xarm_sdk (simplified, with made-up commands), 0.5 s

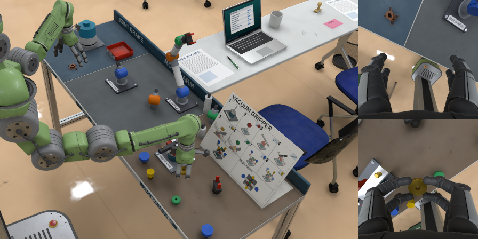R 611 -307 109, 0 -1 -100, -57 -82 0, 20, tips 19 -19 131, 18 17 131, -18 16 131, -18 -18 131. L 440 475 186, 3 0 -100, 53 -85 1, 126, tips 18 74 147, 18 -74 147, -18 -74 147, -18 74 147. Base. Camera -1 -1156 1400, 40 60 -70, 87 -50 7
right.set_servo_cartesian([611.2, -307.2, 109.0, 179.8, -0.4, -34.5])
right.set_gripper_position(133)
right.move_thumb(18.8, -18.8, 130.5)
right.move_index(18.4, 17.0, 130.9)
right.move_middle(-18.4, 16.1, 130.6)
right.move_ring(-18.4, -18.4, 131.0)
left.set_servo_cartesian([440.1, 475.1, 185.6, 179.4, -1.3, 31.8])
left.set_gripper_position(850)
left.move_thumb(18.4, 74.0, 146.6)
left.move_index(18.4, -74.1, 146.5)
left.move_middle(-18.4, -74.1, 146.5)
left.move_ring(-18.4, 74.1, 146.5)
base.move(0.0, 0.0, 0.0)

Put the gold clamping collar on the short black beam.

right.set_servo_cartesian([648.3, -203.6, 160.7, 180.1, -0.3, -28.4])
right.set_gripper_position(33)
right.move_thumb(18.7, -14.0, 128.3)
right.move_index(18.4, 8.0, 126.7)
right.move_middle(-18.4, 7.3, 126.5)
right.move_ring(-18.4, -8.4, 126.0)
left.set_servo_cartesian([440.1, 475.4, 185.5, 179.3, -1.3, 31.8])
base.move(0.1, 0.0, 0.0)
